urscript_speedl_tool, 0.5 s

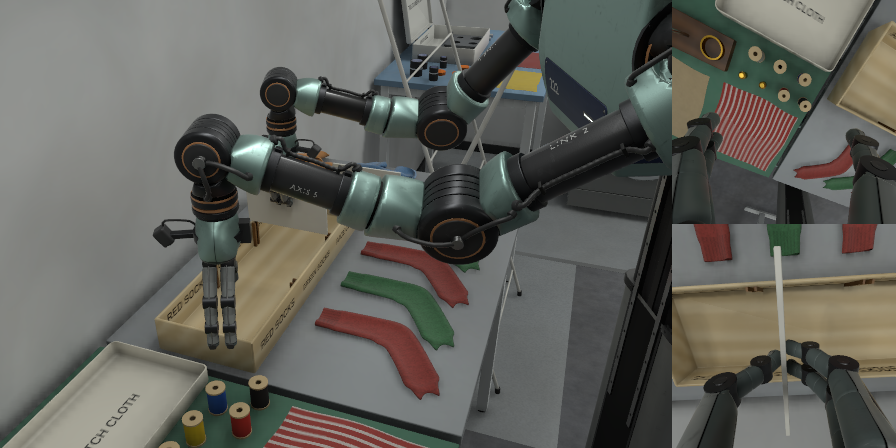R -113 627 1211, 0 100 0, -36 0 -93, 0, tips 0 -9 145, 12 7 146, -12 7 146. L -159 548 737, 0 100 0, -5 0 100, 126, tips 0 75 145, 12 -74 147, -12 -74 147. Base. Camera 800, -1 50 87, 100 1 0

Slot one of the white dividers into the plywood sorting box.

speedl(in_tool([-0.020, 0.166, 0.006, 0.00, 0.00, 0.00]), a=5) # right
rq_move(255) # right
set_thumb([0.000, 0.000, 0.000]) # right
set_index([0.000, 0.000, 0.000]) # right
set_middle([0.000, 0.000, 0.000]) # right
speedl(in_tool([0.000, 0.000, 0.000, 0.00, 0.00, 0.00]), a=5) # left
rq_move(0) # left
set_thumb([0.000, 0.000, 0.000]) # left
set_index([0.000, 0.000, 0.000]) # left
set_middle([0.000, 0.000, 0.000]) # left
set_base([0.000, 0.000, 0.000])
